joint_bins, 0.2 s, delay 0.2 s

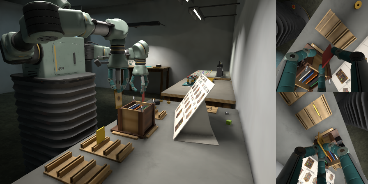R joints 103 21 -93 104 -113 108 107, 456 -49 234, 1 0 -100, -51 86 0, 0, tips 0 -8 145, 9 5 147, -6 1 146. L joints 86 52 -80 121 -130 120 100, 421 239 172, 0 0 -100, 32 95 0, 47, tips 0 34 146, 21 -12 144, -30 -19 147. Torso joints 416. Base. Camera 855 -673 387, -43 88 -22, 90 44 1

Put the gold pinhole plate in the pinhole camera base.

125 106 130 119 126 127 141 34 128 128 128 128 128 128 128 128 128 128 128 128 128 128 128 128 57 128 128 128 128 128 128 128 128 128 128 128 128 128
